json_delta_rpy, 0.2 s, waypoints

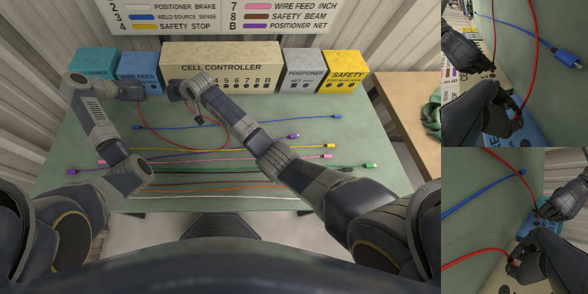R 619 146 56, 71 -11 -70, -2 98 -18, 3, tips 15 34 124, 16 59 126, 7 45 65, -10 42 58, -21 41 52. L 617 327 57, 70 13 -70, -1 99 17, 3, tips 15 -34 124, 16 -59 125, 7 -44 65, -10 -42 57, -22 -42 52. Base. Head 0 63. Camera 97 1 620, 45 0 -89, 0 -100 0

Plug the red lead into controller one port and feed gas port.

{"right": {"position": {"x": 12.6, "y": -1.4, "z": -0.4}, "rotation": {"roll": 0.3, "pitch": 3.2, "yaw": -0.7}, "grip": 0.00, "thumb": {"thumb_x": 1.9, "thumb_y": 14.2, "thumb_z": -5.0}, "index": {"index_x": 3.0, "index_y": -15.0, "index_z": -5.0}, "middle": {"middle_x": -0.3, "middle_y": -1.0, "middle_z": -0.8}, "ring": {"ring_x": 0.0, "ring_y": 1.2, "ring_z": -2.1}, "little": {"little_x": 0.1, "little_y": -0.1, "little_z": 0.6}}, "left": {"position": {"x": 12.9, "y": 0.9, "z": -0.1}, "rotation": {"roll": -0.1, "pitch": 2.8, "yaw": 0.0}, "grip": 0.00, "thumb": {"thumb_x": 1.0, "thumb_y": -12.0, "thumb_z": -4.0}, "index": {"index_x": 1.8, "index_y": 13.2, "index_z": -4.0}, "middle": {"middle_x": 0.0, "middle_y": -1.2, "middle_z": -2.2}, "ring": {"ring_x": 0.0, "ring_y": -0.8, "ring_z": -1.3}, "little": {"little_x": 0.3, "little_y": 0.0, "little_z": 0.1}}, "base": {"forward": 0.6, "left": -0.2, "turn_left": 0.0}}
